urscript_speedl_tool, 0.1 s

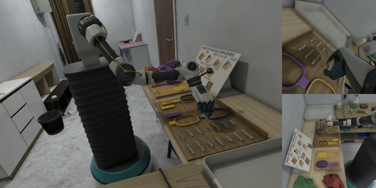R 248 438 632, 0 100 -1, 31 -1 -95, 16, tips 15 25 124, 15 69 126, 7 44 63, -10 42 56, -22 42 51. Base. Camera 525, -6 42 90, 99 14 0

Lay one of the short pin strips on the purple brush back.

speedl(in_tool([0.078, -0.260, -0.024, 0.07, -0.01, -1.44]), a=5)
rq_move(251)
set_thumb([0.000, 0.000, 0.000])
set_index([0.000, 0.000, 0.000])
set_middle([0.000, 0.000, 0.000])
set_ring([0.000, 0.000, 0.000])
set_little([0.000, 0.000, 0.000])
set_base([0.000, 0.000, 0.00])
